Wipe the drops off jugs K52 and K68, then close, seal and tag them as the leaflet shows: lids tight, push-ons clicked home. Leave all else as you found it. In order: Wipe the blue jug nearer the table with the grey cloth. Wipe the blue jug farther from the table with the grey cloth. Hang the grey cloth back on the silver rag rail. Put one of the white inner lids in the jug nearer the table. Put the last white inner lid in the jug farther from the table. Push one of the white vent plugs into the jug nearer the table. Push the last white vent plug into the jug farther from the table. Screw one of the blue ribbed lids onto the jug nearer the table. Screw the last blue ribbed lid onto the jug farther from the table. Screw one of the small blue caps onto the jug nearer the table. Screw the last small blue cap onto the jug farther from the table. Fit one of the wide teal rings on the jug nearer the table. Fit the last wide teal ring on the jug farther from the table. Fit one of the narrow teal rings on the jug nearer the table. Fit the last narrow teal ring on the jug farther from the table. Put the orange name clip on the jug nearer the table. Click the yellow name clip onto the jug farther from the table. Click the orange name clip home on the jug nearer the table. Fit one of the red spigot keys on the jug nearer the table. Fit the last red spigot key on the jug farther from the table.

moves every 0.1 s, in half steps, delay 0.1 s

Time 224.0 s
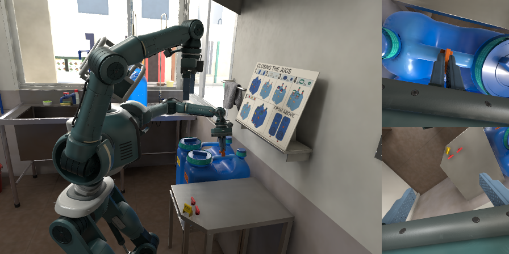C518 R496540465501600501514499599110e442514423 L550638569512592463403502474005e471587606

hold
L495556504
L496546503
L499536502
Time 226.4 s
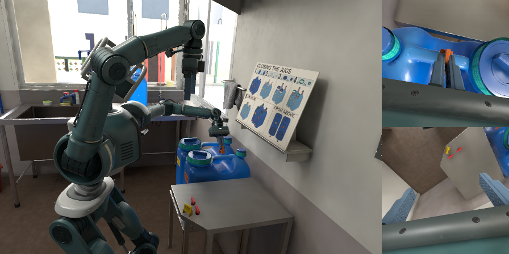C518 R498540465500600500514499599110e442514423 L550637571519565427403499474005e465591609

L505508487487498495500
L504502484514500503500
L506506480530502507500
L507510479536500510500e519484494
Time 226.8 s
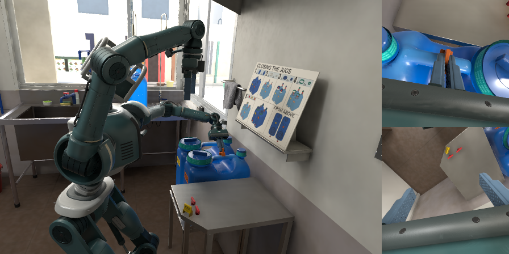C518 R497540465500600500514500599110e442514423 L550639570519570431404500474005e466591609

L506512480532500508500
L506516485521500504500
L503520490508500502500
L498524495
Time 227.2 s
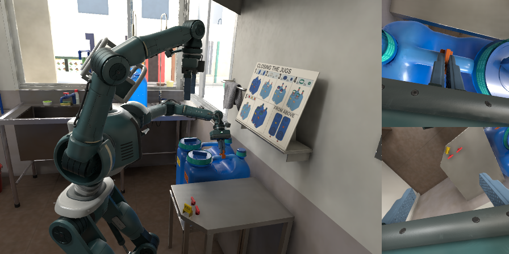C518 R497540465500600500514500599110e443514423 L551641568515582445404500474005e468589607

L496528498
L493536501
L492542503
L492544503
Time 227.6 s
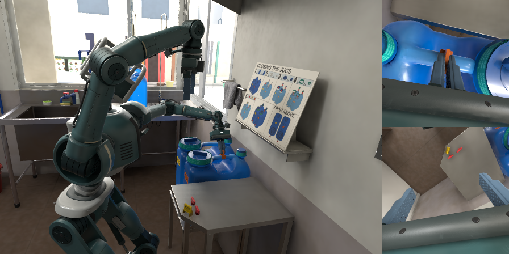C518 R497540465501600501514499599110e443514423 L550641568517582445404502473005e468589608

L493542501
L496534500
L497522496
L501512494
L502504492
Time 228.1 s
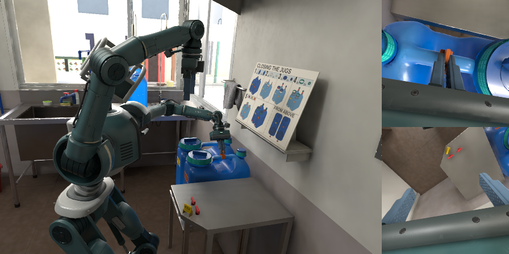C518 R497541465501600500514499599110e443515423 L550641568516581444404501473005e468589608

L502502492
hold
hold
L501502494504500502500
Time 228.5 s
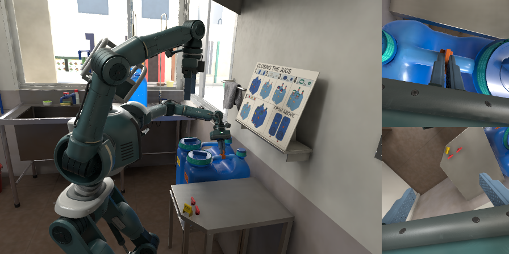C518 R497540465500600500514500599110e443515423 L551641568515582445404500474005e468589607

L500502496510500503500
L499502497514500503500
L498504499512500502500
L494514503507500504500
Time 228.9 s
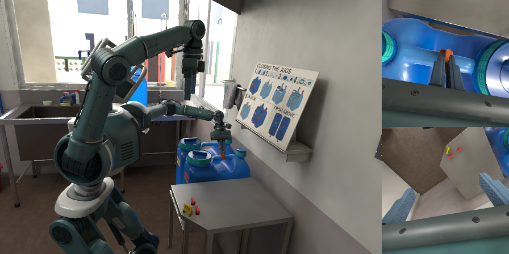C518 R498541465500600500514500599110e443515423 L551641568514586452404501473005e470589607

L490524506
L490524506
hold
L492514503
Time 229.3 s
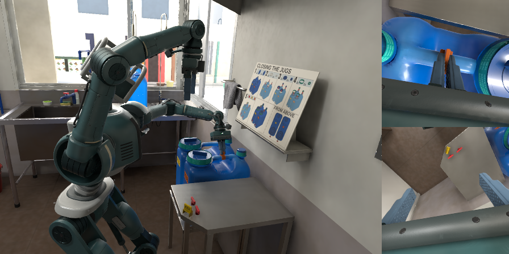C518 R498541465500600501514499599110e443514423 L551642568515586452404502473005e469589607

L495506502
L496498500
L496492498
L496490498
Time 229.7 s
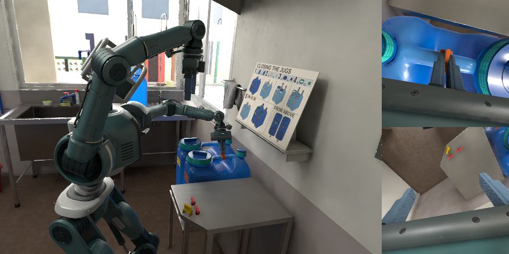C518 R498541465500600500514500599110e443515423 L551642568513587453404500473005e470589607

hold
hold
L496498500
L495508502
L494518503
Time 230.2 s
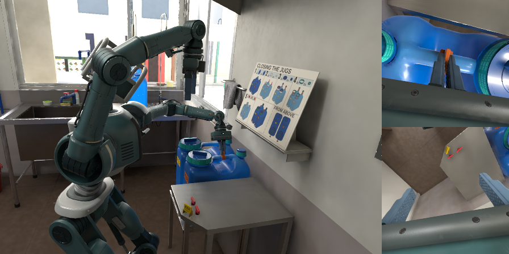C518 R498540465500600500514500599110e443514423 L551642568513587453404500473005e470589607

L494526503
hold
hold
L496518503
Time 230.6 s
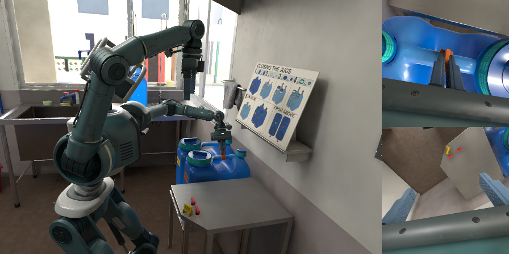C518 R497541465501600501514499599110e443514423 L551642568514587453404501473005e470589606

L498510499502500501514
L498508499
hold
hold
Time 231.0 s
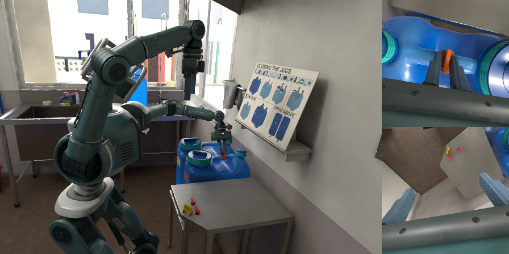C518 R498541465500600500514500599110e443515423 L551642568514587453404501473018e470589607

L495504502
L492484511
L484462518501500503500
L461452497
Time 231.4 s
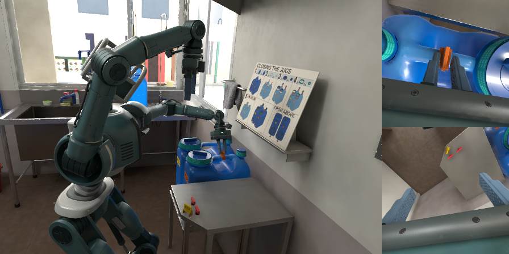C518 R498541465500600500514500599110e443515423 L550639570513587453404500473019e468588607

L438462463502498501503
L442480420502492501500
L469498391504486502500
Re500502500 L487510374505484503500e535490485
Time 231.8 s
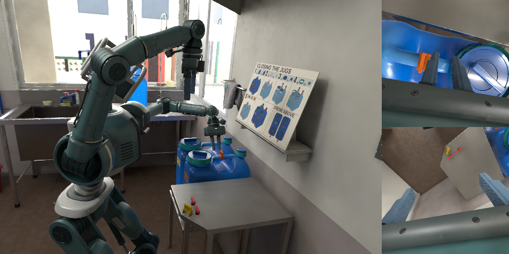C518 R497540465500600500514500599110e443515423 L539634555515588456405500468022e463587610

L493514367504482502500
L493512367504480500500
L490514368504480502500
L484514372504480502500
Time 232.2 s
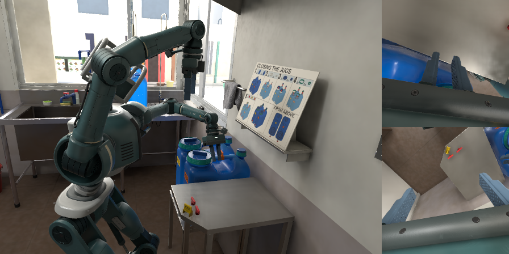C518 R498540465500600500514500599110e443515423 L538637527520590462411500455022e476586603

L475514376504480502500e574488441
L463514381504480502500e572486436
Re500500500 L451514386503478504500e568488430
L436516394503478504500e564490421
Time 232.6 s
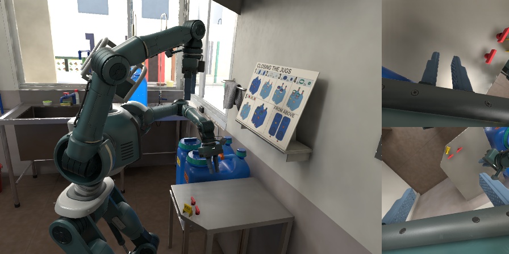C518 R498540465501600500514499599110e442514423 L530640501523592468418500443022e492583589

L426516400504478505500
L415514404504476505500
L409516407503476504500
L409518412503478504500
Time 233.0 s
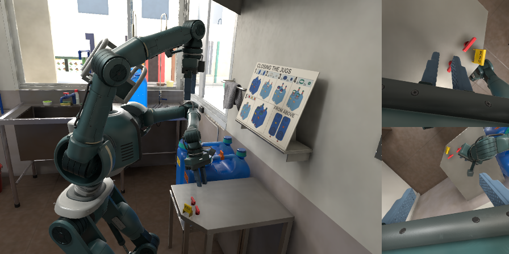C518 R498540465500600500514500599110e443515423 L512644481525594475429500430022e504582568

L416522420502480505500
L447534445501486503500e521514416
L483544473501492503500
L499532493
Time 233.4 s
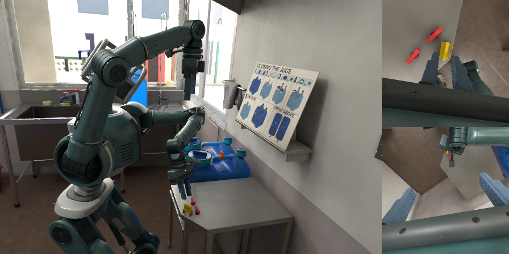C518 R498541465500600500514499599110e443516424 L501650468525595480437500423022e510586550

L501512498500500500500
hold
L500500500
hold
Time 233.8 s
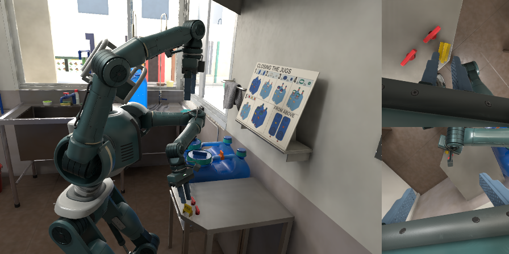C518 R498541465500600500514500599110e443516424 L501652468525595480437500423022e510587549

hold
L502498501
hold
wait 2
L503518499
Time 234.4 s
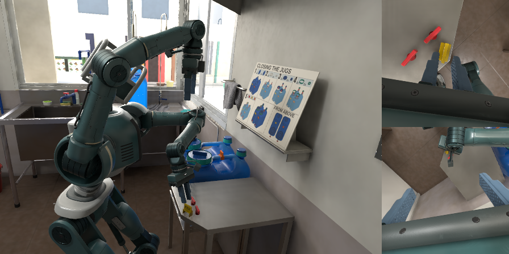C518 R498541465500600500514500599110e443516424 L501652468525595480437500423022e510586550

L506534497
L507540495
L507534495498500499500
L505522496
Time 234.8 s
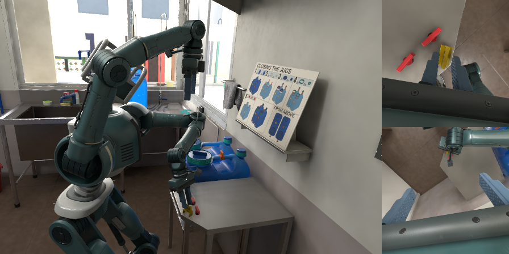C518 R498541465500600500514500599110e443516424 L503659467525594479437500423022e510591549

L501512498500500500478
L500506500
L500504500
hold
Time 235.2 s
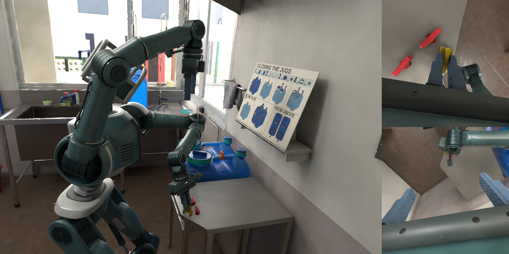C518 R498541465500600500514500599110e443516424 L503661467526594479437500423005e510592548

hold
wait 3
L500470500
L503440504e499460511
L507420522498502499500e494448533
